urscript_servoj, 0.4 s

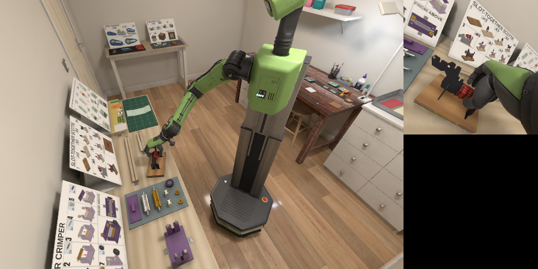R joints -21 47 100 -61 80, 374 -499 91, 8 -10 -99, 58 -81 13, 39, tips 15 20 124, 24 73 125, 7 74 126, -10 40 66. Torso joints 861. Base. Camera 867 105 940, -63 -36 -69, -49 87 0
servoj([-0.3677, 0.8287, 1.7536, -1.0578, 1.3991])
rq_move(153)
set_thumb([0.015, 0.020, 0.124])
set_index([0.024, 0.073, 0.125])
set_middle([0.007, 0.074, 0.126])
set_ring([-0.010, 0.040, 0.066])
set_torso([0.861])
set_base([0.000, 0.000, 0.0000])

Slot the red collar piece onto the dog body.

servoj([-0.3910, 0.8769, 1.8256, -1.1256, 1.4417])
set_index([0.023, 0.073, 0.125])
set_base([0.000, 0.000, -0.0004])
